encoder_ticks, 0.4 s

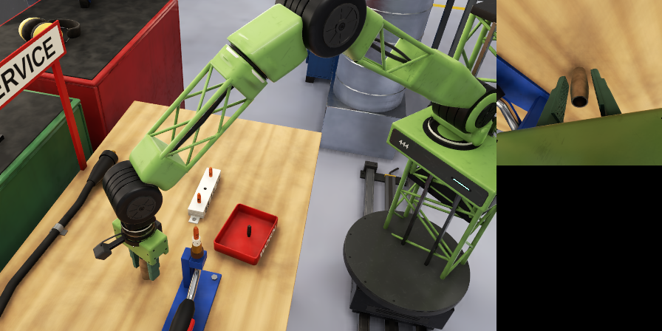R joints 3 54 77 0 49 158, 1024 -57 18, 0 0 -100, 32 -95 0, 40. Torso joints 631. Camera 1187 523 841, -44 -61 -66, -83 56 4
2086,2665,2921,2046,2604,3850,40,631

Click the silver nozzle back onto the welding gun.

2086,2665,2921,2046,2604,3850,0,631
